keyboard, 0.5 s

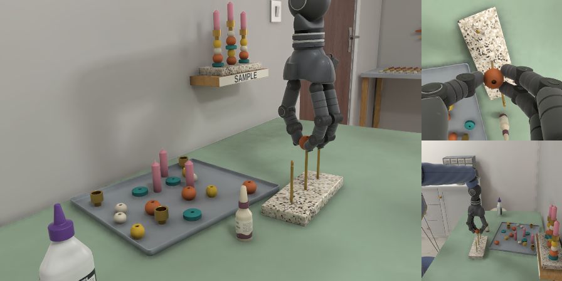R 187 206 727, 1 100 -1, 53 -1 -85, 23, tips 0 -23 177, 15 23 178, -15 22 178. Base. Camera 343, -1 27 96, 100 4 0

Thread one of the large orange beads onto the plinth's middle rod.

> d1 f66 x15
